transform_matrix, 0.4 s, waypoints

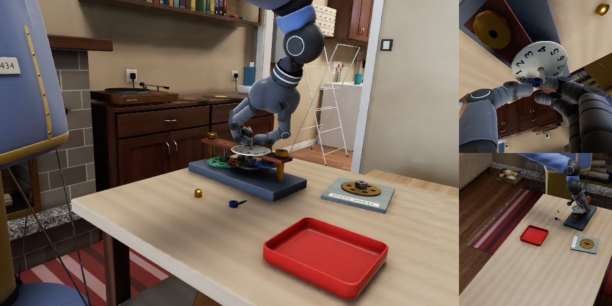R 766 -16 96, -38 39 -84, -90 -39 22, 6, tips 0 -15 158, 15 18 160, -15 9 159. Camera 845 -823 278, -15 95 -26, 98 17 4
matrix: 0.238 -0.896 -0.376 0.766 -0.836 -0.386 0.391 -0.016 -0.495 0.221 -0.840 0.096; gripper: 0.006; thumb: 0.000 -0.015 0.158; index: 0.015 0.018 0.160; middle: -0.015 0.009 0.159

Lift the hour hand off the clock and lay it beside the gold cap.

matrix: 0.238 -0.896 -0.375 0.766 -0.835 -0.386 0.392 -0.016 -0.496 0.220 -0.840 0.101; gripper: 0.004; index: 0.015 0.015 0.160
